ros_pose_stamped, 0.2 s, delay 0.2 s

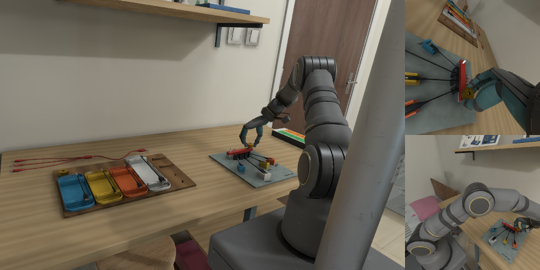R 498 -227 52, 0 0 -100, 58 81 0, 19, tips 12 23 104, 20 55 105, 5 54 105. Base. Camera -179 476 409, 77 -54 -33, -55 -83 9
pose: {position: {x: 0.4978, y: -0.2268, z: 0.0523}, orientation: {x: -0.304, y: -0.953, z: 0.001, w: 0.001}}
gripper: {position: 0.0192}
thumb: {thumb_x: 0.0118, thumb_y: 0.0227, thumb_z: 0.1043}
index: {index_x: 0.0200, index_y: 0.0554, index_z: 0.1052}
middle: {middle_x: 0.0054, middle_y: 0.0537, middle_z: 0.1050}
base: {forward: 0.0000, left: 0.0000, turn_left: 0.000}

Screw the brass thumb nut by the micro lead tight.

pose: {position: {x: 0.4959, y: -0.2260, z: 0.0531}, orientation: {x: -0.727, y: -0.687, z: 0.002, w: 0.000}}
gripper: {position: 0.0039}
thumb: {thumb_x: 0.0147, thumb_y: 0.0325, thumb_z: 0.1019}
index: {index_x: 0.0190, index_y: 0.0502, index_z: 0.1042}
middle: {middle_x: 0.0054, middle_y: 0.0510, middle_z: 0.1039}
base: {forward: -0.0001, left: 0.0000, turn_left: 0.000}
